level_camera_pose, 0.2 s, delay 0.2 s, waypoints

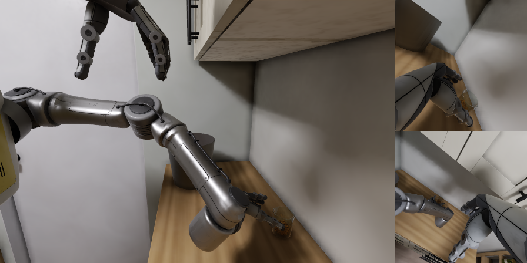R -121 -13 336, 0 100 0, 100 0 8, 104, tips 9 -10 133, 25 112 135, 7 113 135, -11 113 131. L 207 368 496, 92 36 12, 13 0 -99, 96, tips 10 3 135, 25 -108 136, 6 -110 136, -11 -107 131. Camera 451, 0 25 97, 100 0 0
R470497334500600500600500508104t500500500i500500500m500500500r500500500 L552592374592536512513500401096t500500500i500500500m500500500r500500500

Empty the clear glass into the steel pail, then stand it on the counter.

L562600377595528512513500401083t501493499i500509499m500511500r500510500
